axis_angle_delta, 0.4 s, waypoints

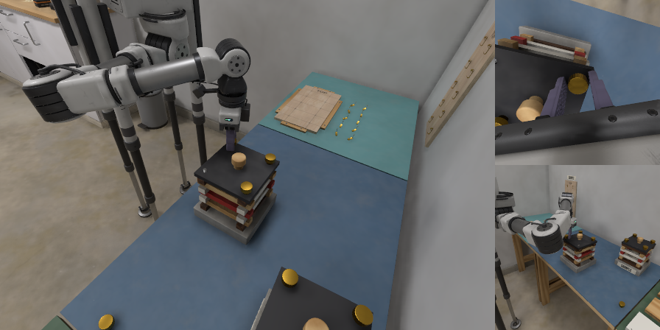R 571 -11 194, 0 0 -100, -70 71 0, 34. Base. Camera 985 -347 613, -52 51 -69, 66 75 6

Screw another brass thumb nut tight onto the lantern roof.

position: 0.0 0.0 0.0; rotation: 0.01 0.01 -1.00 3.0; gripper: 2.0
base: 0.0 0.0 0.0
